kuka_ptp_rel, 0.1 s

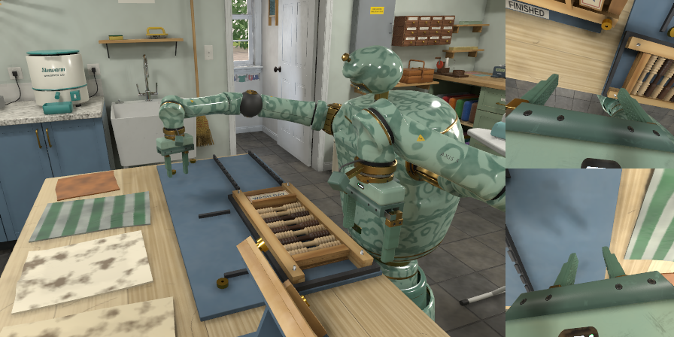R joints 116 28 -103 49 -115 112 -122, 667 -297 962, 1 -1 -100, 97 26 0, 46. L joints 132 76 -92 114 165 -144 98, 412 381 1051, 0 -1 -100, 0 -100 1, 110. Torso joints 222. Base. Camera 798 871 1420, -30 -88 -37, -95 33 -1

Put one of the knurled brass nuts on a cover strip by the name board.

R: PTP_REL {A1 -0.01, A2 0.05, A3 0.01, A4 0.02, A5 0.01, A6 -0.02, A7 -0.02}
L: PTP_REL {A1 0.04, A2 -0.05, A3 -0.02, A4 0.04, A5 0.04, A6 -0.01, A7 0.09}
SET_base({forward 0.5, left -27.2, turn_left -0.06})
